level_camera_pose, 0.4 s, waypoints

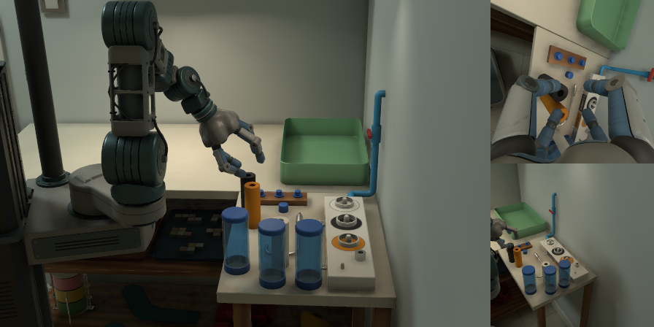R -12 656 1531, 58 81 11, 70 -41 -59, 63, tips 0 -41 158, 41 0 157, 0 41 157, -41 0 157. Base. Camera 812, -1 40 92, 100 3 0
R497664633558581511570459441063t500500500i500500500m500500500r500500500 B500500500

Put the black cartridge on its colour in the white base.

R496674633558581511570459441064i501500500m500501500r499500500
